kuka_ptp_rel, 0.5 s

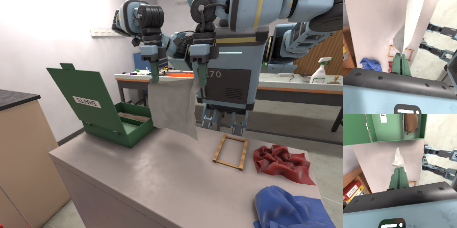R joints 150 43 -108 114 115 -87 147, 432 -190 279, 0 -1 -100, -99 -16 0, 2. L joints 137 14 -92 98 111 -91 -7, 429 2 278, 0 1 -100, -100 1 0, 2. Torso joints 417. Base. Camera 943 169 420, -78 -45 -44, -48 88 -5

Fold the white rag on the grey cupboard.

R: PTP_REL {A1 0.52, A2 -0.82, A3 -0.71, A4 -0.31, A5 -0.28, A6 -1.43, A7 1.35}
R: GRIP(2.5)
L: PTP_REL {A1 1.07, A2 0.01, A3 -1.24, A4 0.04, A5 0.63, A6 -0.05, A7 -0.46}
L: GRIP(3.2)
